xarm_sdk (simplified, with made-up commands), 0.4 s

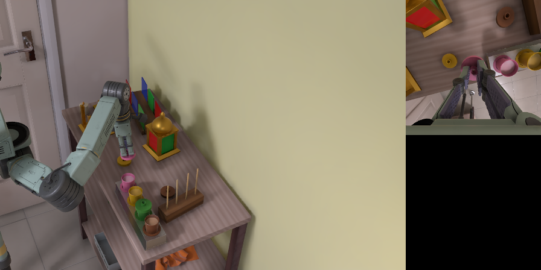R 585 -111 144, 11 -3 -99, -29 -96 0, 14. Base. Camera 117 -1295 1288, 42 64 -64, 87 -49 8
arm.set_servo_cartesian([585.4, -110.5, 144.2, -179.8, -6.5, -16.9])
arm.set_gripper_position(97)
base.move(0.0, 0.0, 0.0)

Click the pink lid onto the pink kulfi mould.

arm.set_servo_cartesian([557.5, -189.3, 142.9, -179.9, -0.2, -20.6])
arm.set_gripper_position(1)
base.move(0.0, -0.2, 0.0)
